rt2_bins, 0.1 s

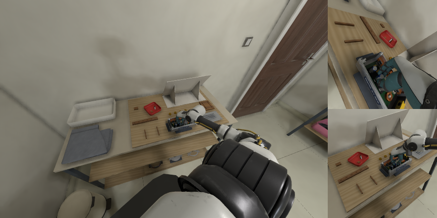R 385 -492 61, 0 0 -100, 99 12 0, 10, tips 15 35 124, 24 60 125, 6 60 125, -10 43 56, -22 42 51. Base. Head -39 45. Camera 53 -57 760, 55 -44 -71, -63 -78 0

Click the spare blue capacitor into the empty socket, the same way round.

0 128 128 126 128 128 127 255 128 128 128 128 128 128 128 128 128 128 128 128 128 128 128 128 128 128 128 128
